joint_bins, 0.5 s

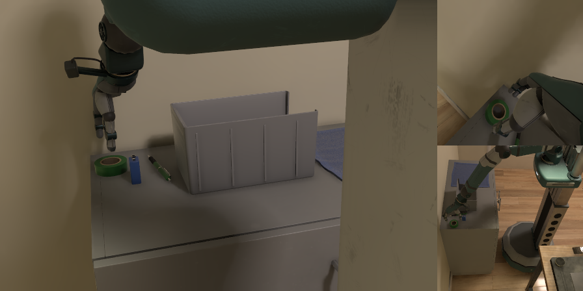R joints -16 82 65 -2 10, 700 210 69, -6 10 -99, 99 14 -5, 76, tips 15 2 125, 21 92 126, 4 92 126. Torso joints 863. Camera -214 204 382, 91 -21 -36, -24 -97 -5

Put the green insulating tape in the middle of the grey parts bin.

128 141 114 129 128 211 128 128 128 128 128 128 128 128 128 128
